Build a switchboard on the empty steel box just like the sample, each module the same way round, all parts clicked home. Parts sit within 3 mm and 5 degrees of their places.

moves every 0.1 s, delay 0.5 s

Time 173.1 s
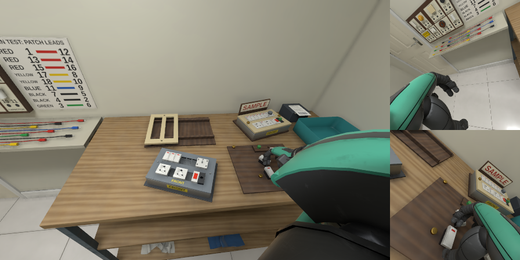C540 R578622341500600499483501599052t515513625i524580625m507580626r490540566l479539559e617520256 L335562229501600500559500419055t515488624i524419626m506418625r490460566l479461560e403522140 E465537

R501511499
R501508499
hold
hold
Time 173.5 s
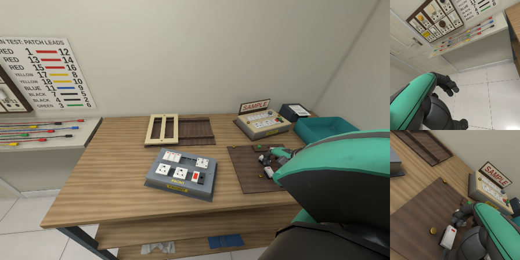C540 R579623341501600501482499598052t515513625i524580625m507580626r490540566l479539559e617523256 L335562229501600500559500419055t515488624i524419626m506418625r490460566l479461560e403522140 E465537

R501501499
hold
hold
Rt500505500i500495500m500494500
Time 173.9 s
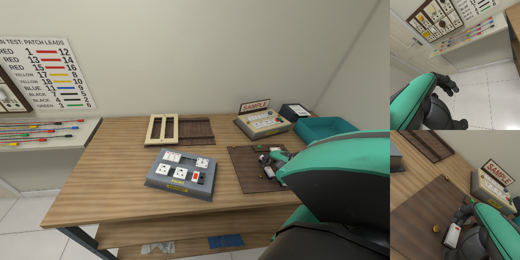C540 R579627341501600501482499598052t515513625i524580625m507580626r490540566l479539559e617526256 L335562229501600500559500419055t515488624i524419626m506418625r490460566l479461560e403522140 E465537

hold
Rt500505500i500495500m500494500
Rt500505500i500495500m500496500
Rt500502499i500499500m500498499
Rt500507499i499498500m499497499r500500498l500500499
Rt501511498i499496499m499495498r500500497l500500497
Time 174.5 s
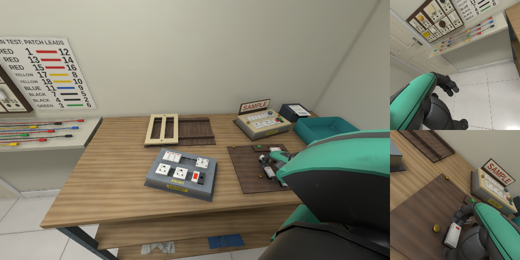C540 R579627341501600501482499598045t515516625i524576625m507576626r490540566l479539559e617526256 L335562229501600500559500419055t515488624i524419626m506418625r490460566l479461560e403522140 E465537

Rt501512498
R501497499t501512498i500494499m500493498r500500497l501500497
R501490499r500500497e499498508
R501481498l501501498
R501473498r500500497l500500498
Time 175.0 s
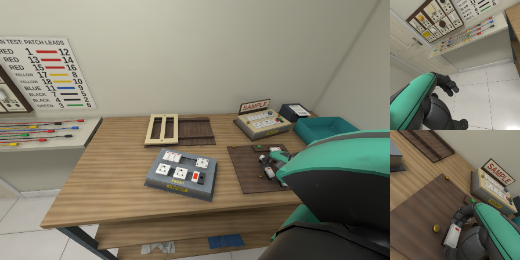C540 R579627341501600501482499598042t515517624i524575625m507574625r490540566l479540559e618526256 L335562229501600500559500419055t515488624i524419626m506418625r490460566l479461560e403522140 E465537

R499471499
R496474499500501500500t500511498r500501497l500500498
R491481500
R485487501500502500500
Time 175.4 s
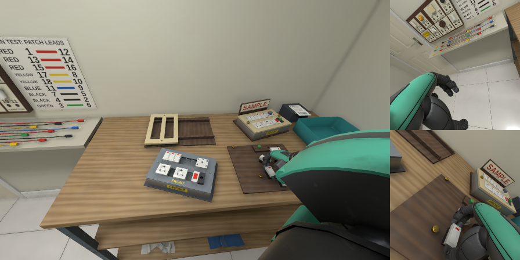C540 R579626341501600501482499598040t515518624i524574625m506574625r490540562l479540556e617525256 L335562229501600500559500419055t515488624i524419626m506418625r490460566l479461560e403522140 E465537

R477493502500503500500r500501498l500501499
R470497503500504500500
R461498504500505501500
R454499504500506501500r500501499l500501499
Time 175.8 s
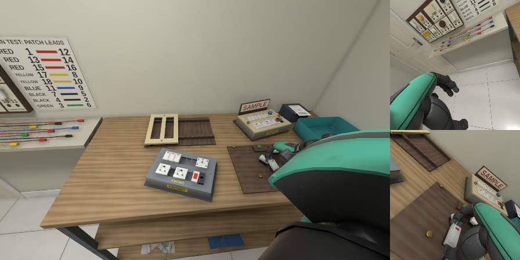C540 R578614341501600501483499599040t515518624i524574625m506574625r490540559l479540553e615516253 L335562229501600500559500419055t515488624i524419626m506418625r490460566l479461560e403523140 E465537

R448499505500507500500
R446499505500507500500
R446499505500507500500
R447499505500507500500
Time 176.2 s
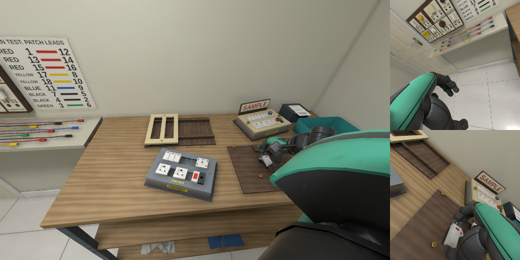C540 R567610343501600501488499599040t515518624i524574625m506574625r490541557l478541552e617521257 L335562229501600500559500419055t515488624i524419626m506418625r490460566l479461560e403522140 E465537

R447499505500507500500
R447499505500507500500
R446499505500507500500
R446499506500507500500
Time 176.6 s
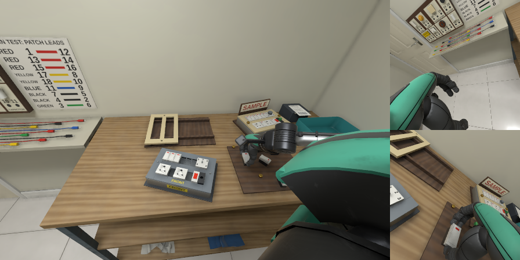C540 R548609345500600501496499600040t515518624i524574625m506574625r490542556l478542551e616528271 L335562229501600500559500419055t515488624i524419626m506418625r490460566l479461560e403522140 E465537

R447499505500507500500e440514554
R449499505501506500500
R456499504501505500500
R465500502500504500500
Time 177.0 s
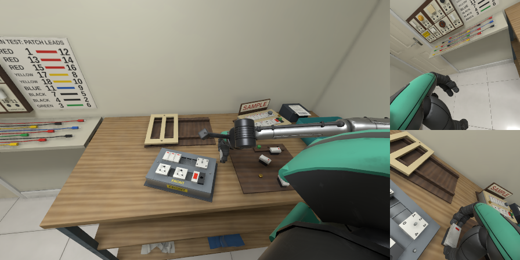C540 R523609348500600501508499600040t515518624i524574625m506574625r490542556l478542551e601538302 L335562229501600500559500419055t515488624i524419626m506418625r490460566l479461560e403522140 E465537

R474504502500504500500
R480509501
R487514500500502501500
R493515500
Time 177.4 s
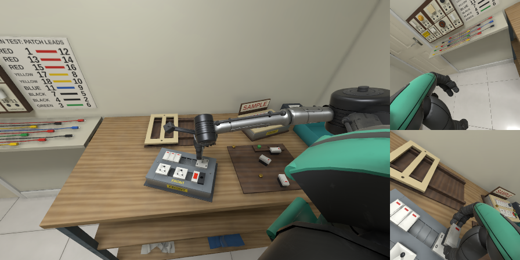C540 R501608350500600501518499598040t515518624i524574625m506574625r490542556l478542551e581542319 L336562229501600500559499419055t515488624i524419626m506418625r490460566l479461560e403522140 E465537

R498512499
R501506499501500500500
hold
hold
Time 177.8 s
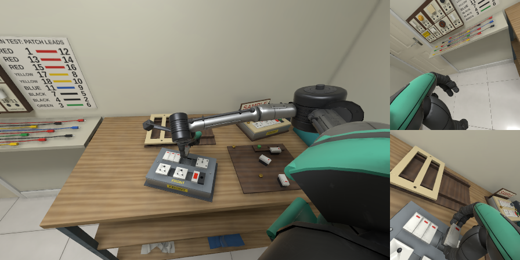C540 R491609351500600501522499598040t515518624i524574625m506574625r490542556l478542551e572544323 L336562229501600500559500419055t515488624i524419626m506418625r490460566l479461560e403522140 E465537

hold
R501502500500499501500
R501504500501498501500
R502508500501498501500
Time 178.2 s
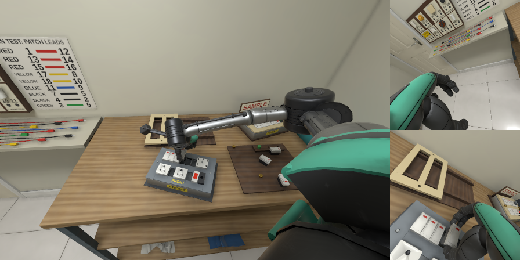C540 R489614352499600501523499597040t515518624i524574625m506574625r490542556l478542551e569546324 L336562229501600500559500419055t515488624i524419626m506418625r490460566l479461560e403522140 E465537

R502511499
R501513499
R501512499
R501512499
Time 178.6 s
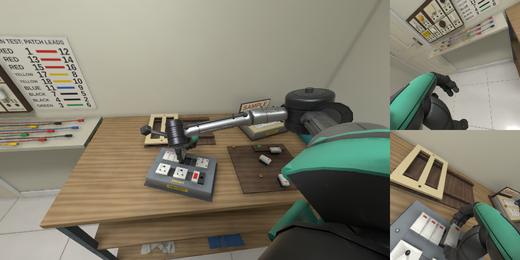C540 R489614352498600502522499598040t515518624i524574625m506574625r490542556l478542551e570546323 L336562229501600500559500419055t515488624i524419626m506418625r490460566l479461560e403522140 E465537

R501512499
R501509498
hold
hold
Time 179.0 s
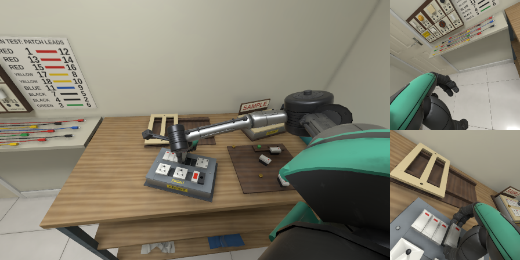C540 R489619352498600502521498598040t515518624i524574625m506574625r490542556l478542551e569548323 L336562229501600500559500419055t515488624i524419626m506418625r490460566l479461560e403522140 E465537

hold
Rt500509499i499496499m500496499r500501500
Rt500503500i500499500m500499500
Rt500499500i500501500m500501500r500499500
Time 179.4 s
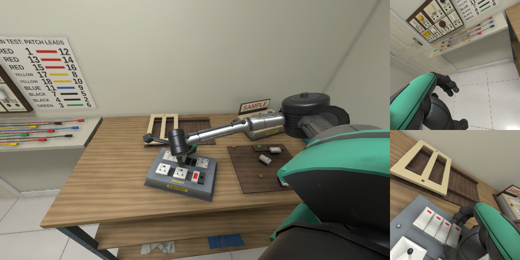C540 R489621352498600502521498598040t515518624i524574625m506573625r490542556l478542551e569549323 L336562229501600500559500419055t515488624i524419626m506418625r490460566l479461560e403522140 E465537

Rt500499500i500501500m500501500r500499500
Rt500498500i500502500m500502500
Rt500497500i500502500m500502500
Rt500494500i500505500m500506500r500500501l500499501
Rt500493500m500507500r500498503
Rt500493500m500507500r500499506l501498505
Rt500494500r500499504l501499503
R501499499i500501500r500500503l501499506
R501484499498500500500r499501504e495492503
R501470497496500500500m500500501l500499504
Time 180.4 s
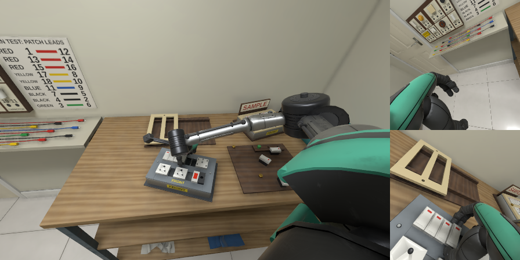C540 R489622352498600502521498598048t515515624i524579625m506579625r490542557l478541551e569549323 L336562229501600500559500419055t515488624i524419626m506418625r490460566l479461560e403522140 E465537

R498473487492501501500t500500501m500498500r500500502l500500502
R496488477488501501500t500503500r500500502
R496502479490501501500t500504500m500498500r500499501
R498510488494501501500
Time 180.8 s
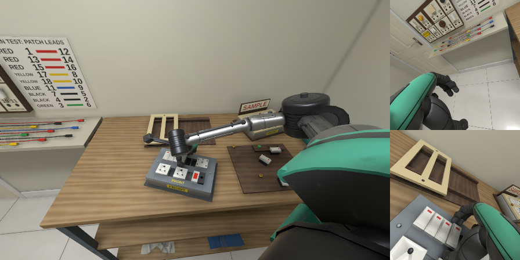C540 R489621352498600502521499598057t515510624i524581625m506584625r491540562l479540557e569548323 L336562229501600500559500419055t515488624i524419626m506418625r490460566l479461560e403522140 E465537

R500514495
R501514498499500500500
R501514499
R502516498
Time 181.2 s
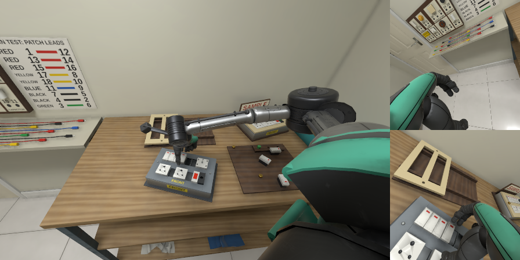C540 R487613346497599490522511597056t515510624i524581625m506582625r490541565l479539560e570545324 L335563229501600500559500419055t515488624i524419626m506418625r490460566l479461560e403522140 E465537

R502515497
Ri501502501m500503501
Ri501503501
Rm500504501
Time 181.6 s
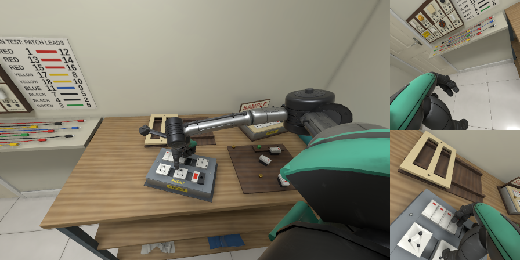C540 R487616344496599487523514596053t515512624i524580625m506580625r490540566l479539560e569547324 L335563229501600500559500419055t515488624i524419626m506418625r490460566l479461560e403522140 E465537

R502510498
R502506498i501504501m501505501
R502500498i501504502m501505502
R501492499
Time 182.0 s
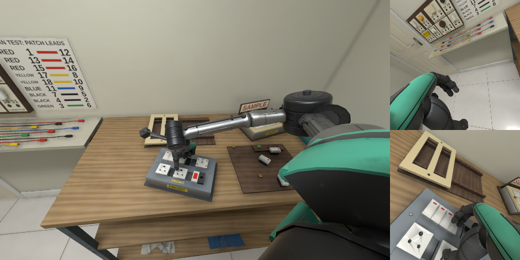C539 R487618345496599489523512597052t515512624i523579625m506579625r490540566l479539560e569548324 L335563229501600500559500419055t515488624i524419626m506418625r490460566l479461560e403523141 E465537

R501485500i501503501m500503501
R501484499i500499499m499499499e494493503
R502488498m499498499
R501493499i499498499m500497499
R501498499
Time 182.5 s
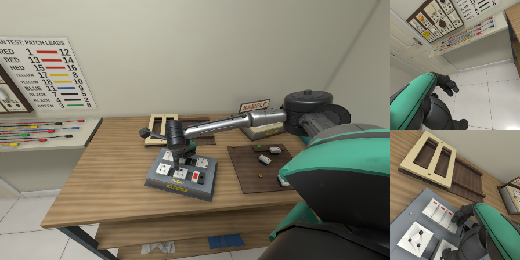C540 R487617344496599487523513596055t515512624i524582626m507583626r490540566l479539560e569547324 L335563229501600500559500419055t515488624i524419626m506418625r490460566l479461560e403523141 E465537

Rm500499500
hold
R501500499
R501495499e493507500 L502495498e489502510
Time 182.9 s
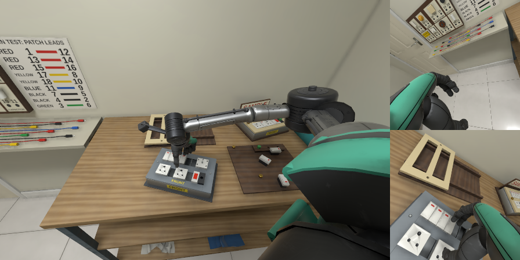C540 R487611344496599486523514596055t515512624i524582626m506583626r490540566l479539560e570545324 L335563229501600500559500419055t515488624i524419626m506418625r490460566l479461560e403523140 E465537

R501487499e495509497 L502487497e490493509
R501479499e495507494 L501478497e490486509
R501474499e494503494 L502474497e489483510
R501474498e493500494 L502474498e488485510
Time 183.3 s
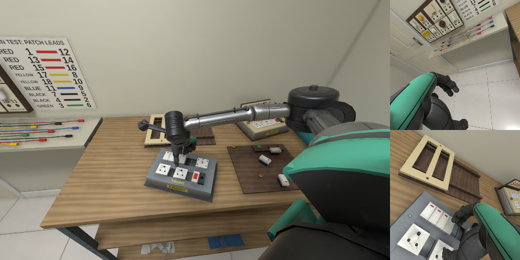C540 R487611344496599486523514596054t515512624i523582625m506581625r490540566l479539560e570545323 L335563229501600500559500419055t515488624i524419626m506418625r490460566l479461560e403522140 E465537

R501479498e492498495 L501479498e488486510
R500481499e491498495 L501481499e488487510
R501482500e491500494 L501483498e488488510
R501484499e491502492 L501484498e488489510
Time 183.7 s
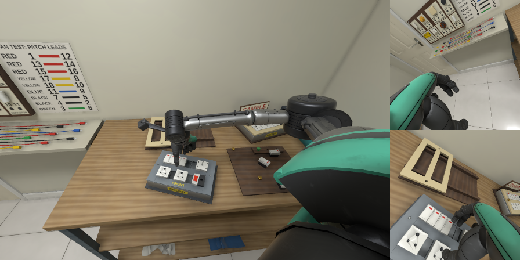C539 R486610345496599486522515596054t515512624i523582625m506581625r490540566l479539560e570552322 L335561230500600500559500419055t515488624i524419626m506418625r490460566l479461560e403520141 E465537

R501490499e490507491 L501490498e488491510
R501498498e490511494
Re491510498
R501502499 L502502498
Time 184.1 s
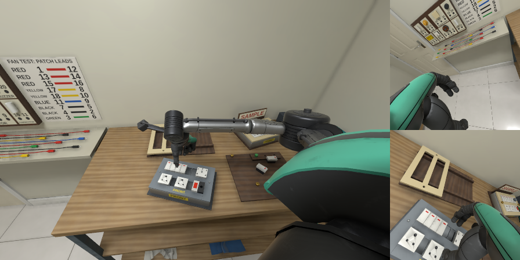C538 R485610346496599486523515596054t515512624i523582625m506581625r490540566l479539560e569559321 L334561231501600500559499419055t515488624i524419626m506418625r490460566l479461560e402521142 E465537

hold
hold
R504500498501497500500t500499500i500501500m500501500
R508501498501494500500
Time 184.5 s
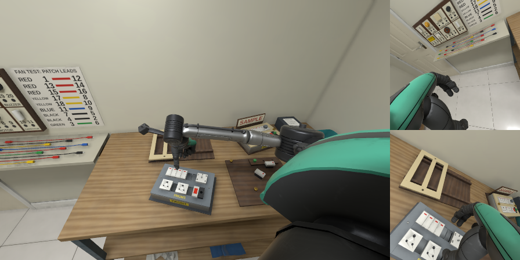C538 R484613347496599486522515596054t515512624i523582625m506581625r490540566l479539560e568568318 L333564232501600500559500419055t515488624i524419626m506418625r490460566l479461560e401521143 E465537

R513503497500489501500
R517504497500486501500
R520505496501482501500
R522505496501480501500
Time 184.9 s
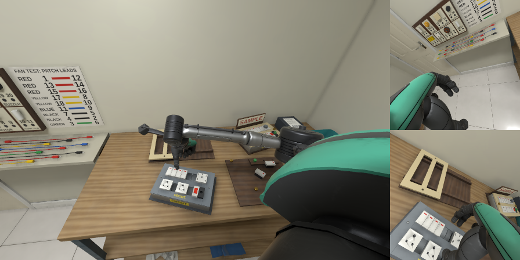C538 R485613347496599486522515596054t515512624i523582625m506581625r490540566l479539560e569568318 L333564232501600500559499419055t515488624i524419626m506418625r490460566l479461560e402521143 E465537

R523505496501480501500
R523505496501480501500
R522505496501480501500
R522505496501480501500
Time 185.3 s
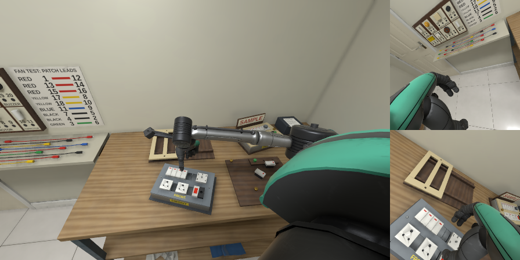C538 R489613347498599486509514599055t515512624i523582625m506582625r490540566l479539560e576565316 L333564232501600500559499419055t515488624i524419626m506418625r490460566l479461560e402521143 E465537

R523505496501480501500
R523505496501479501500
R523505496501479501500
R523506496500480501500
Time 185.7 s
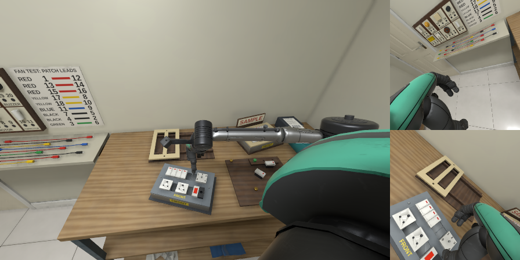C538 R497616346501599487480513597055t515512624i523582625m506582625r490540566l479539560e589555311 L333564232501600500559500419055t515488624i524419626m506418625r490460566l479461560e402521143 E465537

R523506496500480501500
R523506496501480501500
R523506496501480501500
R523505495500479501500
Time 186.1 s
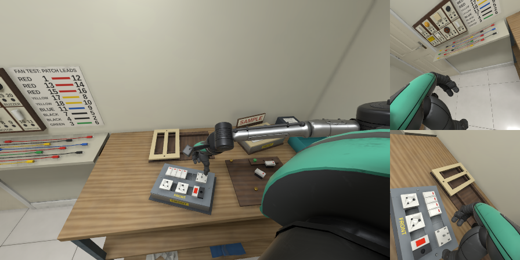C538 R507618344504599490449511586055t515512624i523582625m506582625r490540566l479539560e600539304 L333564232501600500559500419055t515488624i524419626m506418625r490460566l479461560e402521143 E465537

R523505495500479501500
R522506496501479501500
R522506496501479501500
R523506496500479501500
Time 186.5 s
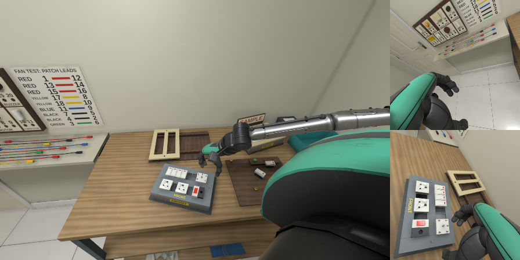C538 R516620343506599492427510568055t515512624i523582625m506582625r490540566l479539560e603528299 L333564232501600500559500419055t515488624i524419626m506418625r490460566l479461560e402521143 E465537

R523505496500479501500
R523505496500479502500
R523505495500479502500
R523505495500478502500
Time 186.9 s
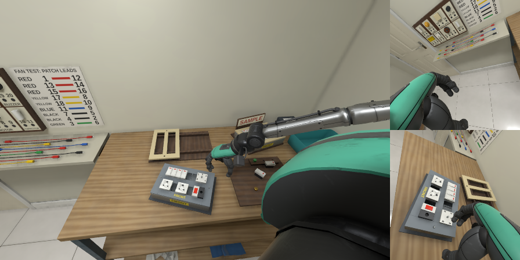C538 R524621342507600494412509547055t515512624i523582625m506582625r490540566l479539560e604523296 L333564232501600500559500419055t515488624i524419626m506418625r490460566l479461560e402521143 E465537

R523505496500478501500
R523506496500479501500
R523506496500479501500
R523506496500479501500
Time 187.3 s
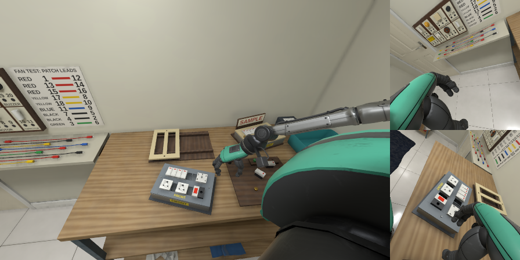C538 R534624341507600497402507516055t515512624i523582625m506582625r490540566l479539560e606522293 L333564232501600500559500419055t515488624i524419626m506418625r490460566l479461560e402521143 E465537

R524506496500479500500
R524506496500479500500
R523505496499479501500
R523505496499479501500
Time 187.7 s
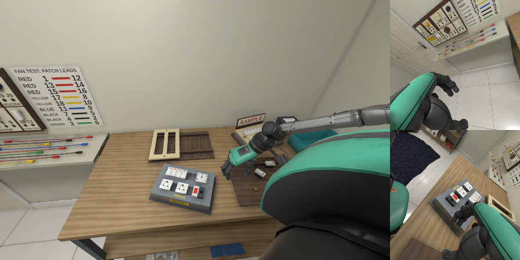C538 R542625340506600499401506490055t515512624i523582625m506582625r490540566l479539560e606524293 L333564232501600500559500419055t515488624i524419626m506418625r490460566l479461560e402521143 E465537

R523506496499479500500
R523506496499480500500
R523506496499480501500
R523505496500480501500
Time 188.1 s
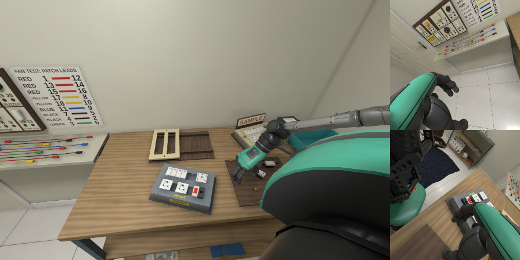C538 R551627339505600501408505461055t515512624i523582625m506582625r490540566l479539560e606526294 L333564232501600500559500419055t515488624i524419626m506418625r490460566l479461560e402521143 E465537

R523506496500479500500
R523506496499479500500
R523506496499479500500
R523505497499480501500
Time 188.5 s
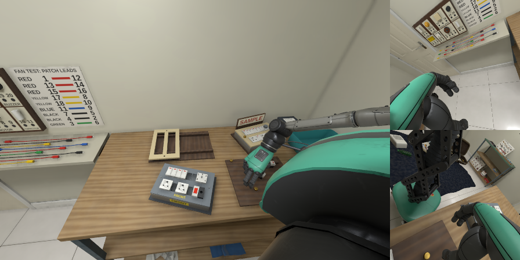C538 R561630338504600500425503433055t515512624i523582625m506582625r490540566l479539560e605529296 L333564232501600500559500419055t515488624i524419626m506418625r490460566l479461560e402521143 E465537

R522505497499480501500
R522506496499479500500
R523507496500479500500
R522508496500480500500
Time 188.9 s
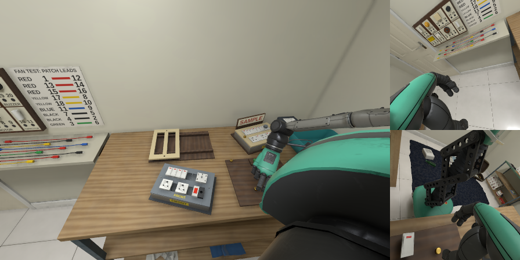C538 R569631337503600501445502416055t515512624i523582625m506582625r490540566l479539560e605531297 L333564232501600500559500419055t515488624i524419626m506418625r490460566l479461560e402521143 E465537

R519513496499483500500
R515518497499487500500
R509520498500492500500
R504517498
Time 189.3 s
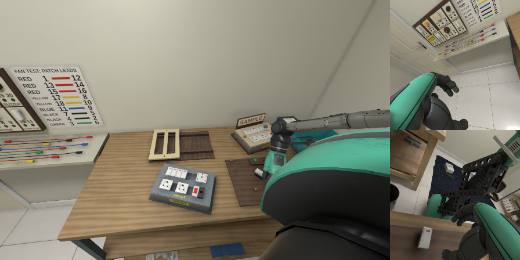C538 R578633336501600500472500404055t515512624i523582625m506582625r490540566l479539560e604533299 L333564232501600500559500419055t515488624i524419626m506418625r490460566l479461560e402521143 E465537

R501510498
hold
hold
hold
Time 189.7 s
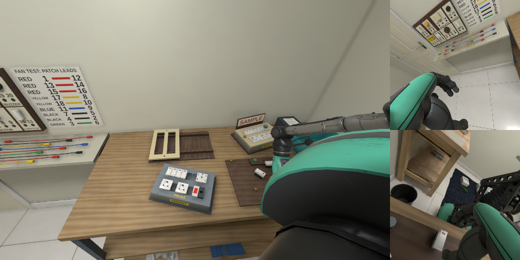C538 R586639335501600499497499400055t515512624i523582625m506582625r490540566l479539560e603536300 L333564232501600500559500419055t515488624i524419626m506418625r490460566l479461560e402521143 E465537

R501503500501500500500
R501506501
R501510500501499500500
R501513499
R501513498
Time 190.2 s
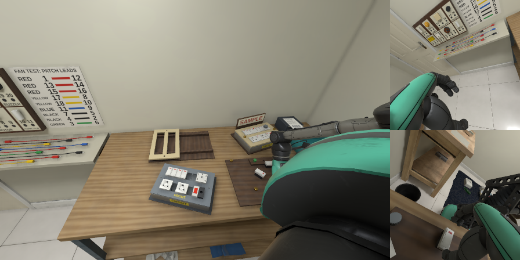C538 R587642335501600499499500400055t515512624i523582625m506582625r490540566l479539560e602537301 L333564232501600500559500419055t515488624i524419626m506418625r490460566l479461560e402521143 E465537

R501512499
R501508499
R501505499
hold
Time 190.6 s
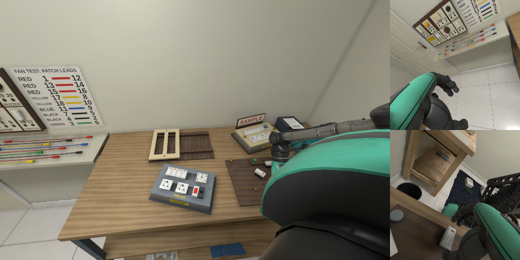C538 R587646336501600501500501400055t515512624i523582625m506582625r490540566l479539560e601539302 L333564232501600500559500419055t515488624i524419626m506418625r490460566l479461560e402521143 E465537

hold
hold
Rt500505500i500494500m500494500
Ri500489500m500489500
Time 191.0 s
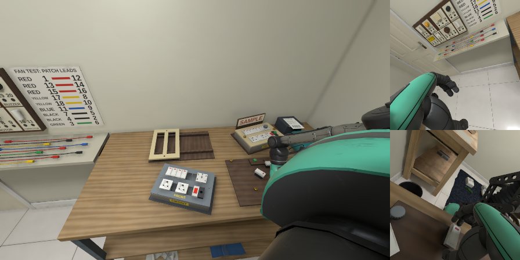C538 R587649336501600501500501400055t515512624i523582625m506582625r490540566l479539560e601542303 L333564232501600500559500419055t515488624i524419626m506418625r490460566l479461560e402521143 E465537

Rt500505500i500494500m500495500
Rt500504500i500495500m500495500
Rt500501500i500499500m500499500
Rt500505500i500497500m500496499r500500499l500500499
Rt501509499i500495499m500495498r500500497l501500497
Rt501511499
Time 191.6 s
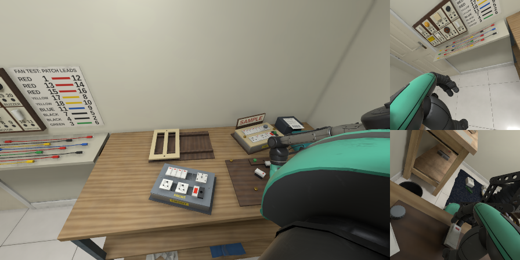C538 R587649336501600501500501400044t515515624i523575625m506575625r490540566l479539560e601542303 L333564232501600500559500419055t515488624i524419626m506418625r490460566l479461560e402521143 E465537

R501496498t501512498i499493499m500494499r500500497
R501489498r500500497l501500498
R501480499l500500498
R501472499r500500497l500500498
R499470499500502500500r500501497l500500498
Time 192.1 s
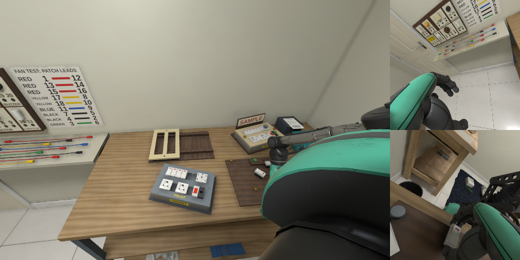C538 R587649336501600501500501400041t515517624i524573625m506573625r490540565l479539558e601542303 L333564232501600500559500419055t515488624i524419626m506418625r490460566l479461560e402521143 E465537

R496474499500505500500
R492481500500509500500r500501498l500501498
R488488501500514501500
R484494502500517501500
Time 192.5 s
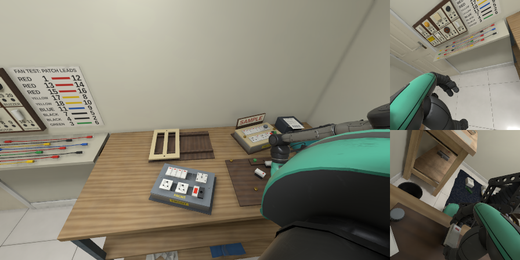C538 R587645336501600501500501400040t515517624i523573626m506573625r490540561l479539555e602539301 L333564232501600500559499419055t515488624i524419626m506418625r490460566l479461560e402521143 E465537

R481498503500519500500i500494499r500501499l500501499
R480500503500520500500
R481500502500521501500
R481500502500521501500r499501499l500501499
